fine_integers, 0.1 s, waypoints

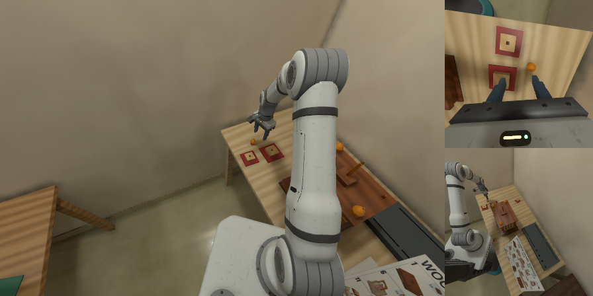R 621 133 133, 0 0 -100, 64 77 -1, 56. Base. Camera -5 169 819, 57 15 -81, 26 -97 0
62104,13282,13256,-10595,-29546,94,5610,0,0,0

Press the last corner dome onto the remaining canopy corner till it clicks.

65246,16054,8942,-10524,-29637,12,5610,98,0,0
